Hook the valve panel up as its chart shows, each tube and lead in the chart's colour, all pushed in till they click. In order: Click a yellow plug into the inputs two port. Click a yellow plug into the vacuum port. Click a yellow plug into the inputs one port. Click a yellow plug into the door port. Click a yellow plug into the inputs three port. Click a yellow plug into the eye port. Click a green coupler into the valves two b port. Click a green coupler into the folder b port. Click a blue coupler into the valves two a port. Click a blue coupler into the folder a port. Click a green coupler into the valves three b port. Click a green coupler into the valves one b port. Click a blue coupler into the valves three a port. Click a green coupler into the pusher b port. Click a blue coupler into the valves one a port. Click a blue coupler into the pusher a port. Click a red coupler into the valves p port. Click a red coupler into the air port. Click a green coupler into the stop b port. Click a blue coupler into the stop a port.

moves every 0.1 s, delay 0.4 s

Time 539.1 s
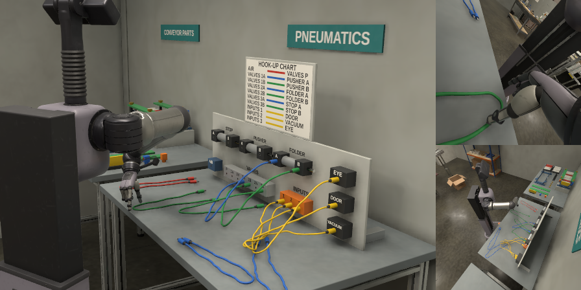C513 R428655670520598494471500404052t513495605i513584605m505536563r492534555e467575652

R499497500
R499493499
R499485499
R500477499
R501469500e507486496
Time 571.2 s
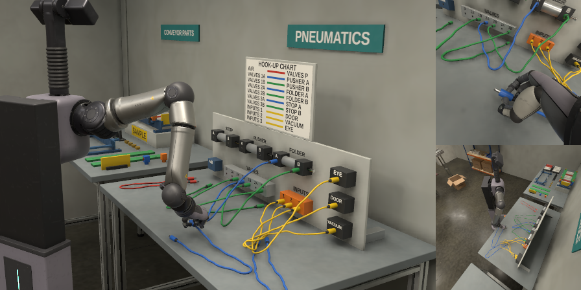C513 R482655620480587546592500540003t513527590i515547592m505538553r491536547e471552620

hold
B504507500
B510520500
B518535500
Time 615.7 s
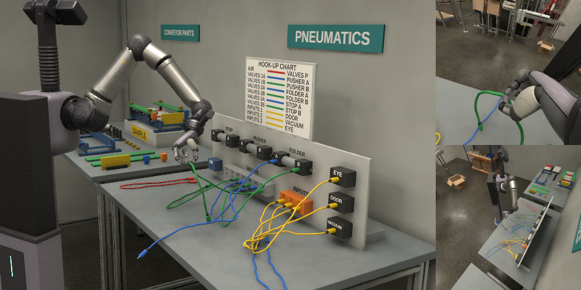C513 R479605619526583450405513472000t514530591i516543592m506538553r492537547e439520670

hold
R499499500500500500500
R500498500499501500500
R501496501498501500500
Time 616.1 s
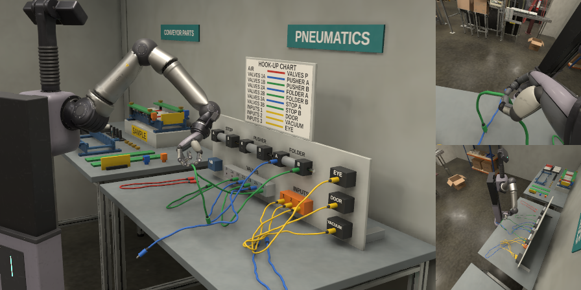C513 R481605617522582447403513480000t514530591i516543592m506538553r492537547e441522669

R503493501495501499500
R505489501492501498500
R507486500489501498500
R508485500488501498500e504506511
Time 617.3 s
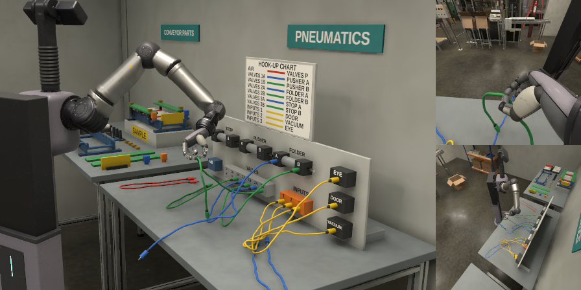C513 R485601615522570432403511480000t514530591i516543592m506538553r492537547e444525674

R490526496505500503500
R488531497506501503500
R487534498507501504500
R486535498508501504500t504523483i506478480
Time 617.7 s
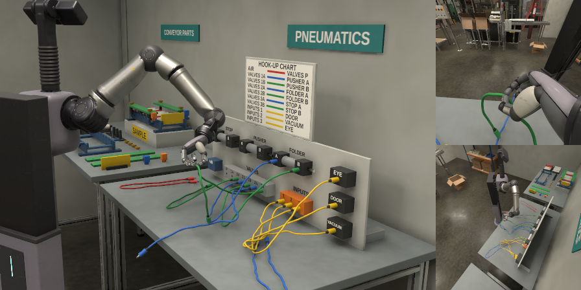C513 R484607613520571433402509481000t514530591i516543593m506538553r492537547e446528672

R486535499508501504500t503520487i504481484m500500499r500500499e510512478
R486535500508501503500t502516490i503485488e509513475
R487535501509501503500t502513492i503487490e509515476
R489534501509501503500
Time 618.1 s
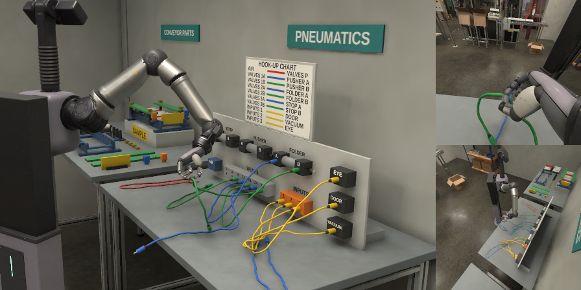C513 R480618612516577438402506482000t514530591i516543593m506538553r492537547e450532667

R490533502510500504500r500500501
R492533502510500504500m500500501
R492532503510500503500
R493530503510500503500
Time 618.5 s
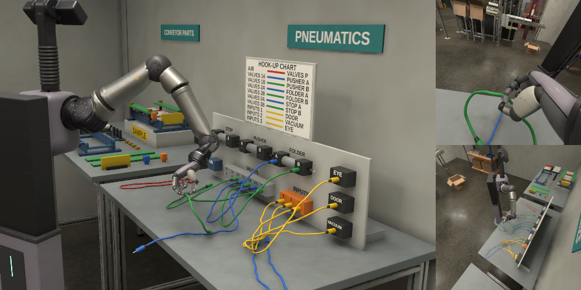C513 R475630612512583446401504484000t514530591i516543593m506538552r492537546e453536659

R494526503509500502500
R495520502507500502500
R496512501
R498506501
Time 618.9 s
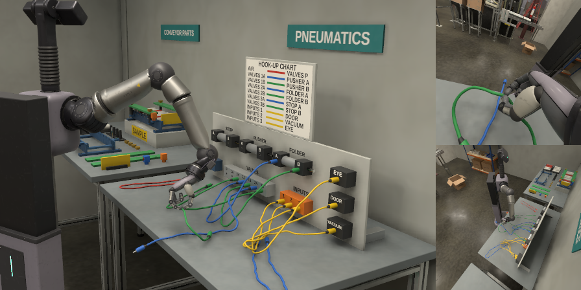C513 R473642613508589456401501484000t514530591i516543593m506538552r492537547e455542653

R499501501
hold
hold
hold
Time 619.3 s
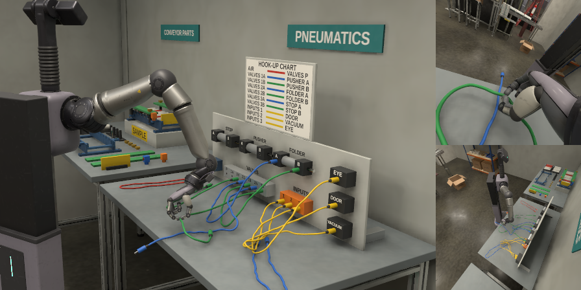C513 R471649614506593463401500484000t514530591i516543593m506538553r492537547e456546650

hold
hold
hold
hold
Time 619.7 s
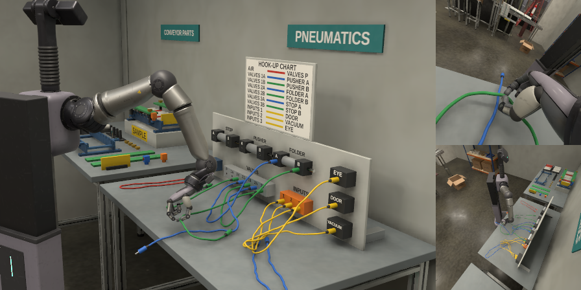C513 R471649614506593463401500484000t514530591i516543593m506538553r492537547e456546650

R497500502501501500500
R495500503501502500500
R491501506501504500500
R488502509501505500500
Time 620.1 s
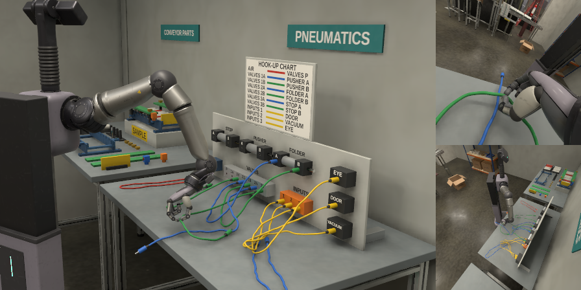C513 R471649614506592463401500484000t514530591i516543593m506538553r492537547e456546650

R486503511501507500500
R485503512502508500500
R484503512502508500500
R484503511502508500500
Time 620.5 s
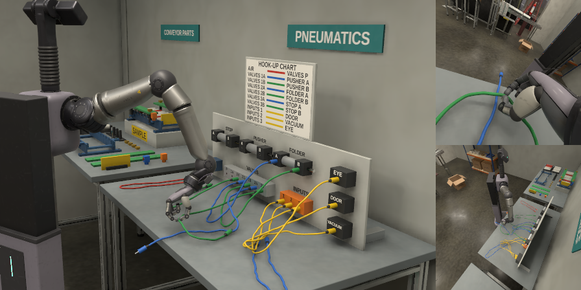C513 R469649615505593463401500487000t514530591i516543593m506538553r492537547e456545650

R487502510501506500500
R490501507501505501500
R494501505
hold
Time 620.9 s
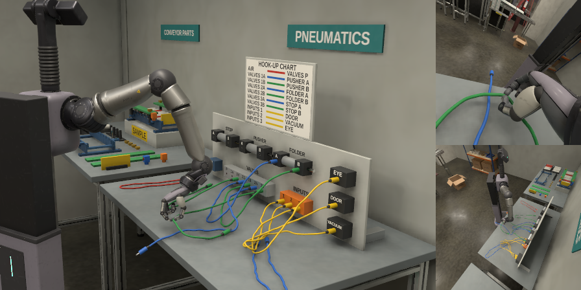C513 R464651619502594465400501496000t514530591i516543593m506538553r492537547e456545649

hold
hold
hold
hold
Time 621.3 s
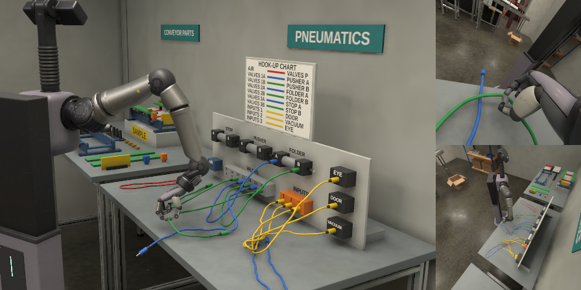C513 R461651621499594466400500501000t514530591i516543593m506538553r492537547e456545649

hold
hold
hold
hold
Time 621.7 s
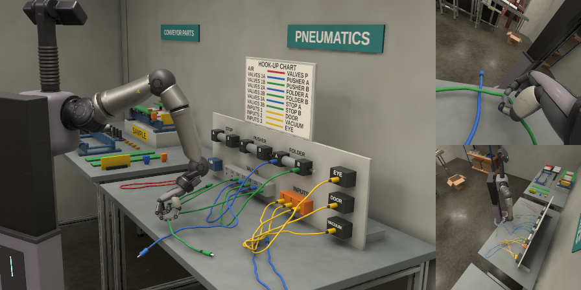C513 R461652621499594466400500501000t514530591i516543593m506538553r492537547e456545649

R502499500500497499500
R505499499500494499500
R509500499500488500500
R513501498500483500500
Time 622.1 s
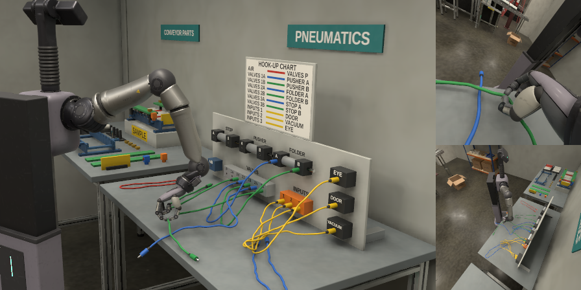C513 R461652621499594466400500501000t514530591i516543593m506538553r492537547e456545649

R516502497500479500500
R517502497500479500500
R515501498500481500500
R512501498500485500500
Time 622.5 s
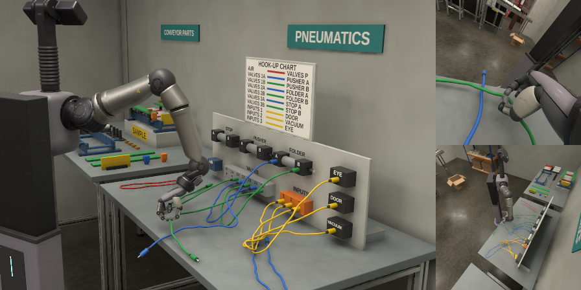C513 R464652621503594466401500490000t514530591i516543593m506538553r492537547e456545650

hold
R502500500499496499500
hold
hold
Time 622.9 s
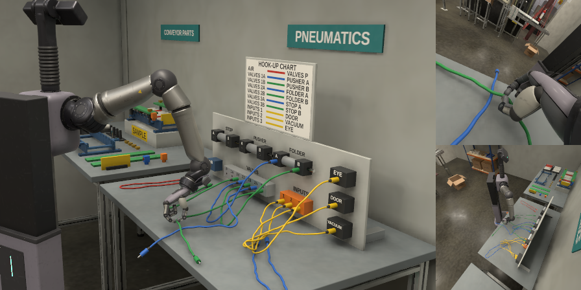C513 R470653620511594468406500467000t514530591i516543593m506538553r492537547e457545652

R499499500500500500500
hold
hold
hold
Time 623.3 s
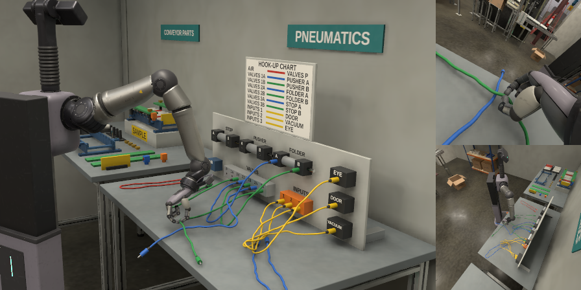C513 R471653620513594468407500464000t514530591i516543593m506538553r492537547e457545653

Rt502514493i503487491
Rt501506502i500495501m500499502r500499502
Rt500484513i497519513m500499503r500499504
Rt499469513i496534512m500499508r500498507
Rt500469508i497537506m500500505r500499505
Rt499480501i500523500m499500505r500499504
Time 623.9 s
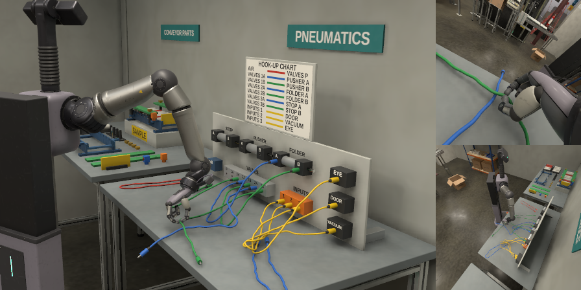C513 R471653620512594468407500464000t514530592i516544594m506538553r492537547e457545653

Rt499491499m499500503r500499503
Rm500500503r500499502
hold
Rt500499500
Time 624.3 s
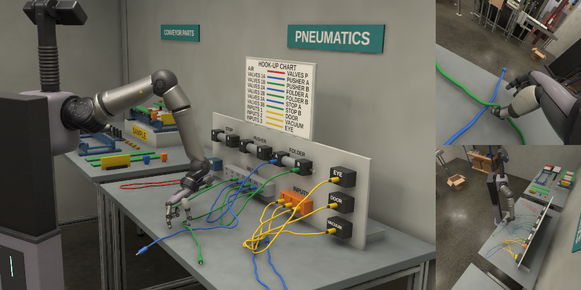C513 R471653619512594468407500464044t514501605i512578606m506537559r492535553e457545653

hold
R500498501
hold
hold
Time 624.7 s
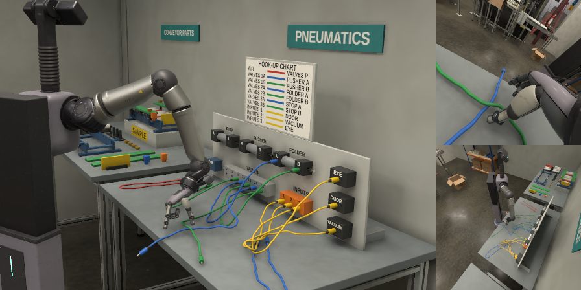C513 R471653620512594468407500464052t513496604i512584605m505537563r492534556e457545653

R499498500
hold
hold
hold
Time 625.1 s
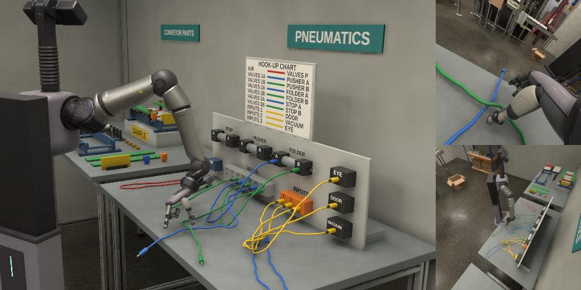C513 R471652620512594468407500464053t513495604i512584605m505537563r492534556e457545653

R499498501
R499494501
R499489501
R499480500
R499472500
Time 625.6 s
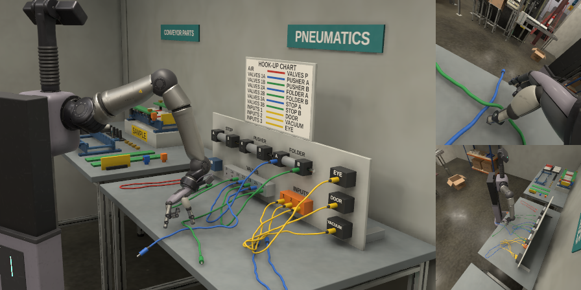C513 R471652619512594468407500464053t513495604i512584605m505537563r492534556e457545653

R499466502500499500500
R499466505500497500500t500503500i500497500e486475510
R501472513500493500500t500507496i500491493
R502479523499489500500t500511490i500489489
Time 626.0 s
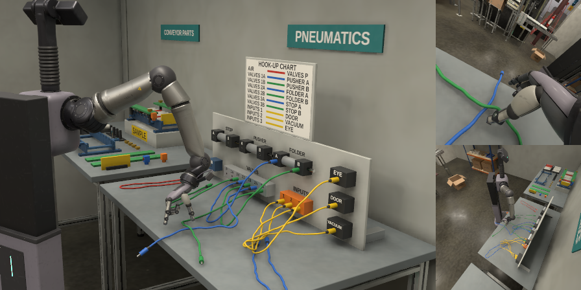C513 R471647619513594468407500464053t513495604i512584605m505537563r492534556e455540654

R503489534498484500500t500511487i501490487
R504496542498480499500t500509490i501491492
R504500546498477499500t500510494i501491496
R504501547499476499500t501510498i501492499
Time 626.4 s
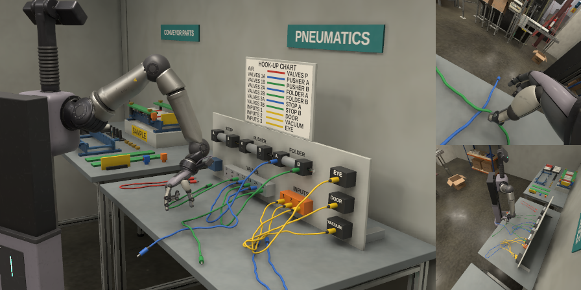C513 R471637623515594469409500458039t513503601i512573600m505537563r492534556e450532658

R504502547499475499500t501507498i501494498m500500499r500500499
R504502548499476499500t500501500i500497500m499500500r499500500e493498537
R505501548499476498500t500499500r499500500
R505501549499476498500t500500501r500500501
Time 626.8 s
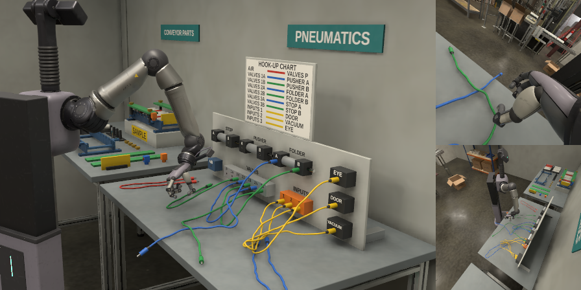C513 R473636638523593471423500436021t513516591i514562592m505537563r492534556e448530668

R505501549499476498500t500503499i501496499r501500500
R504501549499476498500t501512496i502488495m501500498r501500498
R504500548500476498500t500501500i500501500m501500500r500500499
R505500548500476498500
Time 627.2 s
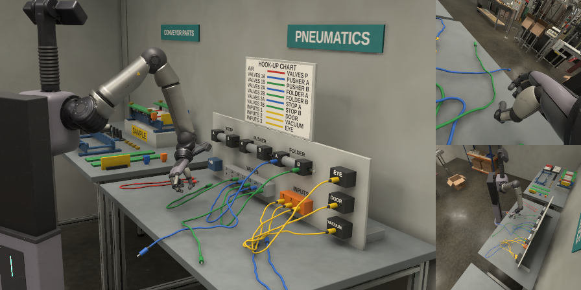C513 R476637656533592479447500415017t514518591i514559592m505537562r491534556e445529681

R505500548500476498500m500500501r500500501
R505501548500476498500
R505501548500475498500
R505500548500475498500e483504525
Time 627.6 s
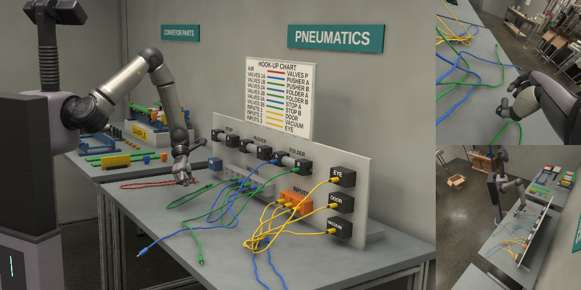C513 R478637671539591488470500405012t514522590i514557591m505537562r492534555e441529691

R505500548500476498500e482504524
R505500548500476498500
R505501548501476498500
R506501548501476498500
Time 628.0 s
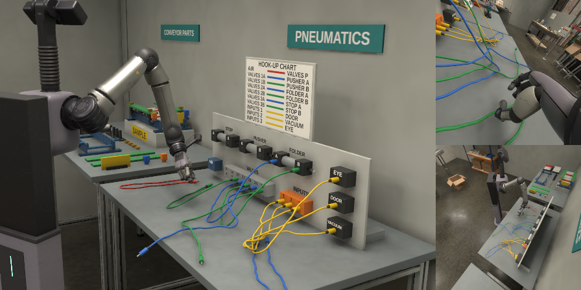C513 R480637690544590501502500400016t514520591i514559591m505537562r492534555e436530700

R506503547501476498500
R506503546501476498500
R505504546501475498500
R505504546501475498500e488509516
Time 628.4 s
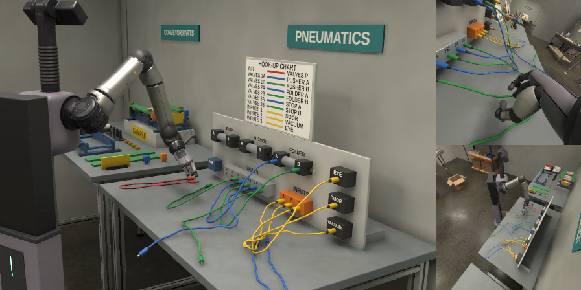C513 R482638705544589512527500404016t514520591i514559591m505537562r492534555e430532707

R505505544501476498500e489511516
R505508541502477498500e491513516
R505515533502479499500e495517515
R503521523502482499500
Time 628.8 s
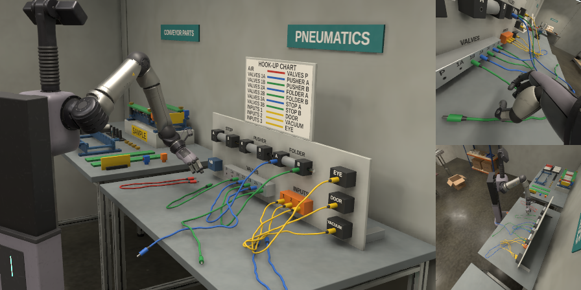C513 R484639721540588525553500415016t514520591i514559591m505537562r492534555e427535713

R501523513501487499500
R500520505501491499500
R499512501
R499505500500498500500
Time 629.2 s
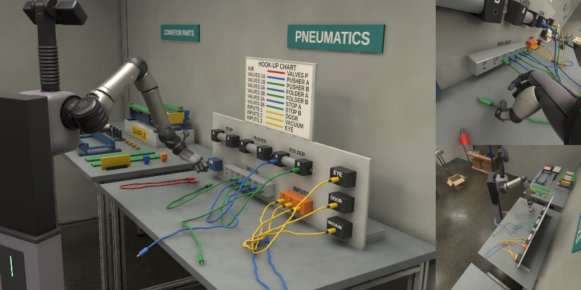C513 R486644734534587536573500432016t514520591i514559591m505537562r492534555e425541718

hold
R499499500
hold
hold
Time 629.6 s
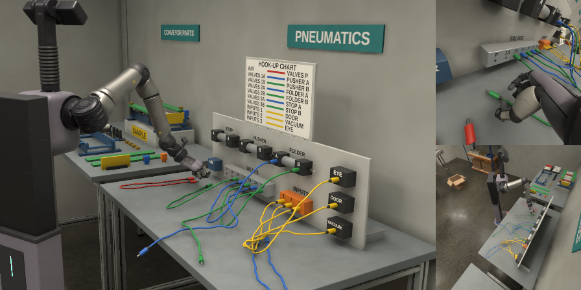C513 R486650735531587539578500438016t514520591i514559591m505537562r492534555e426545720

R502502500
R506505502500499500500
R511510504
R515514506500498500500
R514517505
R511517504
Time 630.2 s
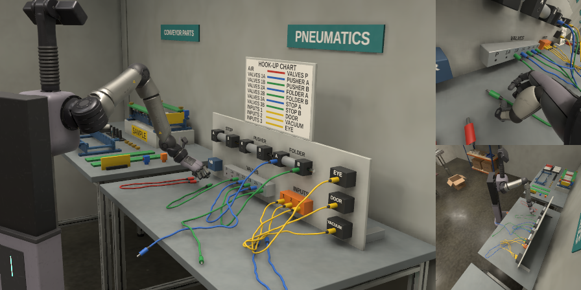C513 R487650735531587539578500438016t514520591i514559591m505537562r492534555e427546720

R505516502
R501514501
R499511501
R499508501
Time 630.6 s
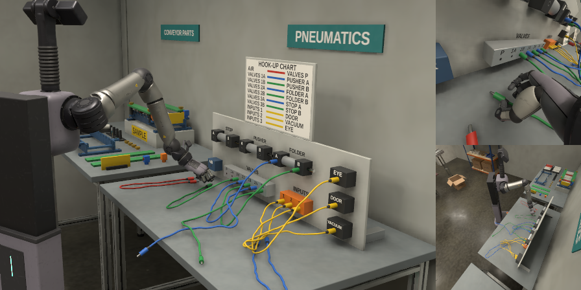C513 R492656737530587539579500439016t514520591i514559591m505537562r492534555e430552720

hold
hold
hold
Rt501505500i501495500
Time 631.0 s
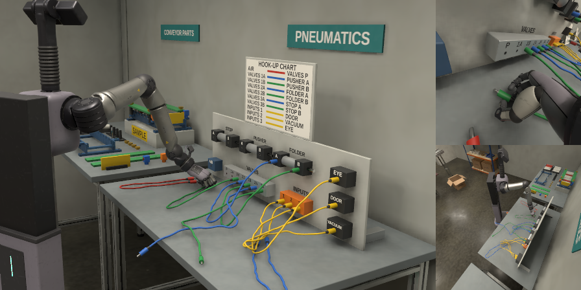C513 R493660738530587539579500439016t514520591i514559591m505537562r492534555e432556721

hold
Ri500495500
Ri500495500
Rt500501500i500495500
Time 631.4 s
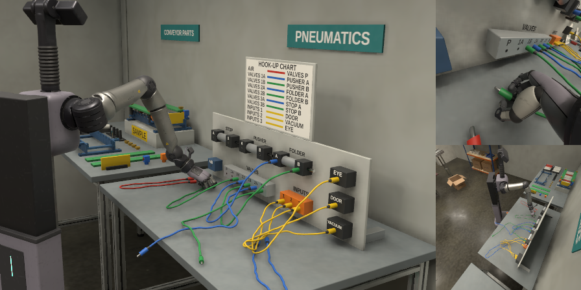C513 R493661738530587539579500439016t514520591i514559591m505536562r492534555e432557721

Rt500502500i501495500
Rt500503500i501495500
Rt500503500i500501500
Rt500504498i500495498
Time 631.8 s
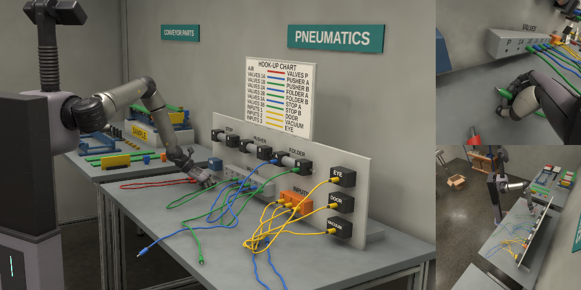C513 R493661738530587539579500439007t515525591i515552592m505536562r492534555e432557721

Rt502514492i503486491m500500498r500500498
Rt503521486i505479485m500500497
Rt503523484i505478483r500500497
Rt503523485m500500497
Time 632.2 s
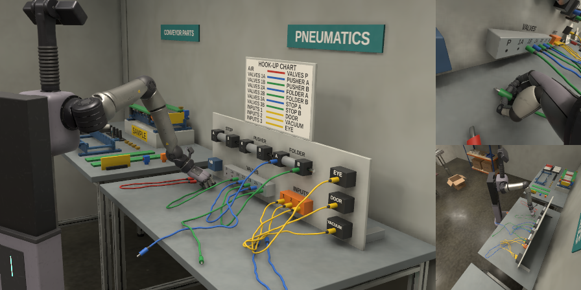C513 R493661738530587539579500439005t515527591i515551592m505536562r492534555e432557721

Rr500500498
Rm500500497r500500498
Rr500500498
hold
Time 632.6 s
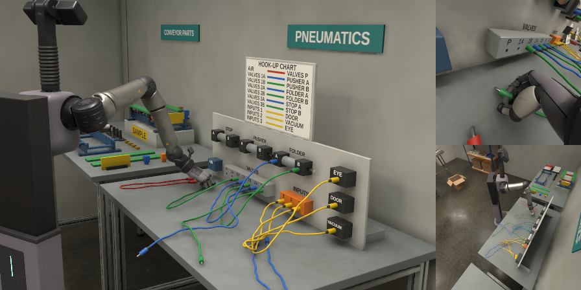C513 R493661738530587539579500439002t515528590i515548591m505537559r492534553e432557721

Rm500500498r500500498
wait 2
R499496499m500501498r500501499
R498492498
R496485496
R492479493500501500500i505478483r500501499
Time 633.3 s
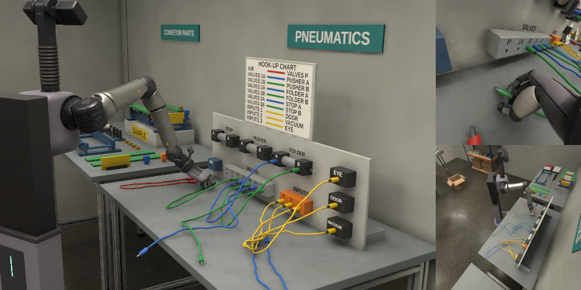C513 R493661738530587539579500439001t515529590i516549591m505537554r492534549e432557721

R489472489500503500500
R486469485499504501500
R485468483498505501500
R484468481498505501500
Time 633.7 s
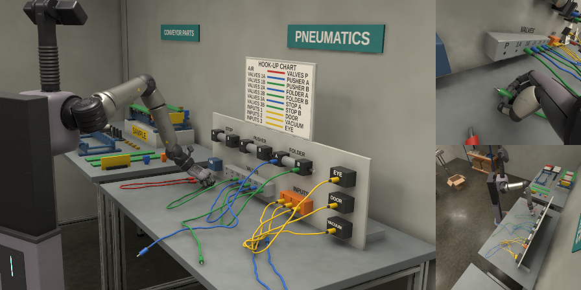C513 R492657737530587539579500439002t515529590i515549591m505538553r492535548e431553720

R487467478498505501500
R491466473498506502500e485468487
R498465465498508503500
R504464458497510503500
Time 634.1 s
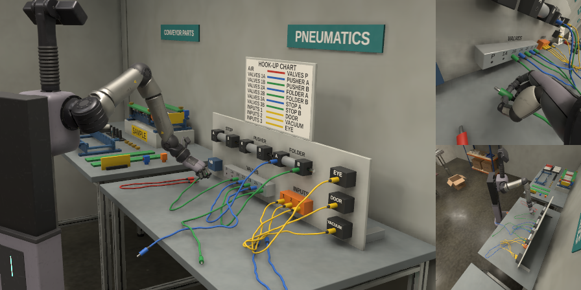C513 R488647731531588537576500435002t515529590i515549592m505538553r492536547e427542718

R508463452497511503500
R510463450497511503500
R511463449497511503500
R512463449497511503500
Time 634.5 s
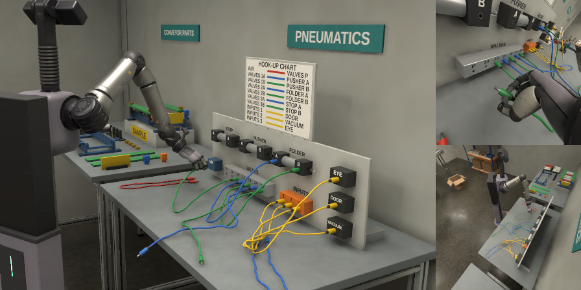C513 R486635720532589532570500429002t515529590i515548591m505538553r492536547e422531712

R516467450497511503500
R521472452498510503500
R530480455498508503500
R538486458498506502500
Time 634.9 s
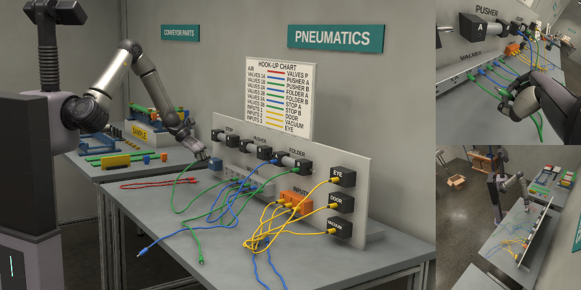C513 R490623703532591525560500420002t515529590i515548591m505538553r492536547e422521700

R543491461498505502500
R545494464499505501500
R545498472499504501500
R543501482499504501500
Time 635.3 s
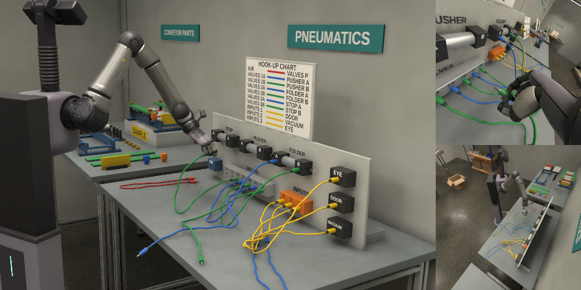C513 R500615687531593520552501415002t515529590i515548591m505538553r492536547e428516685

R538504496
R532504506499502500500
R523503510e516517504
R515501509
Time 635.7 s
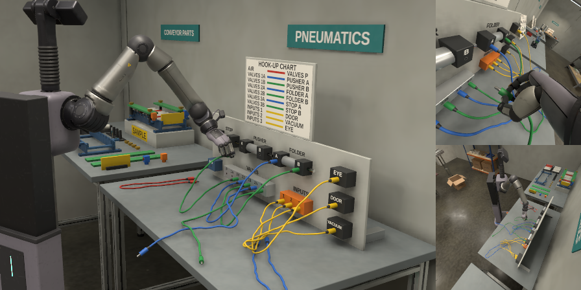C513 R515614676530594517547501412002t515529590i515548591m505538553r492536547e439521675

hold
R502499502
hold
hold
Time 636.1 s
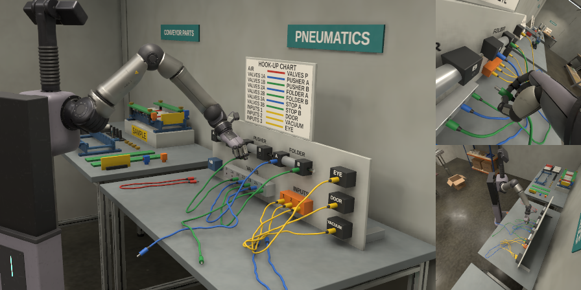C513 R525616678530594515546500411002t515529590i515548591m505538553r492536547e445527675

hold
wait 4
R501499501
R503498503
R504499504
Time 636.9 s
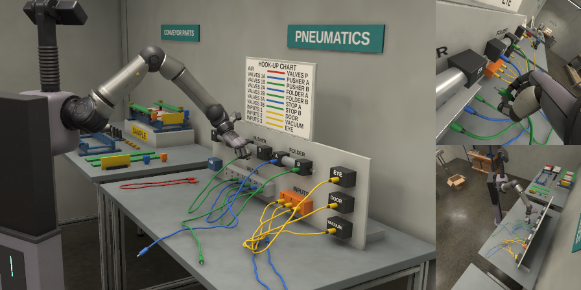C513 R526616679530594516546500411002t515529590i515548591m505538553r492536547e445527675

R504499504
R504499504
R504498503
R504498503
R504499503
